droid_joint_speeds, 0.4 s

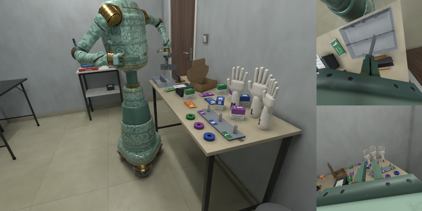R joints -46 18 44 123 142 -49 104, 286 -416 377, 94 33 1, 33 -94 1, 20. L joints 42 85 -91 128 72 -54 70, 214 333 175, 2 -19 -98, -6 98 -19, 2. Torso joints 521. Base. Camera 718 -1253 525, -33 84 -43, 94 34 -5

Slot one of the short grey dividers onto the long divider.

[0.00, 0.00, 0.00, 0.00, 0.00, 0.00, 0.00, 0.82, -0.52, -0.14, -0.13, 0.12, -1.50, 0.38, 1.97, 1.00, 0.000, 0.000, 0.000, 0.000]
